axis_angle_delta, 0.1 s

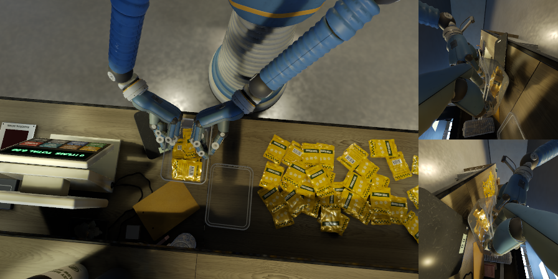R 772 -394 109, 77 3 -63, 3 100 9, 0, tips 27 64 197, 31 88 200, 11 71 102, -19 69 91. L 776 -236 107, 77 -7 -64, 3 100 -8, 0, tips 27 -60 198, 37 -84 200, 7 -85 199, -22 -81 194. Camera 975 -214 1124, -23 -2 -97, -8 100 0

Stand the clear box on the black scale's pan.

right position: -4.2 -5.2 -0.3; rotation: -0.53 0.84 -0.04 0.5; thumb: 0.0 0.8 -0.3; index: 0.1 -1.1 -0.3; middle: 0.0 0.0 0.0; ring: 0.0 0.0 0.0
left position: -4.3 -5.1 -0.1; rotation: -0.55 0.24 -0.80 0.5; gripper: 0.0; thumb: 0.1 -0.9 -0.2; index: -0.1 0.8 -0.2; middle: 0.0 0.3 -0.2; ring: 0.0 0.0 0.0
